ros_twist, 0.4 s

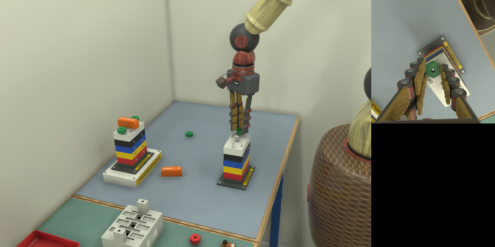R 420 -33 164, 2 -2 -100, -81 59 -3, 23. Camera 244 1006 705, 29 -84 -45, -95 -30 -5

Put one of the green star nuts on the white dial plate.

twist: {linear: {x: 0.001, y: -0.001, z: 0.009}, angular: {x: 0.02, y: -0.01, z: -0.88}}
gripper: {position: 0.038}
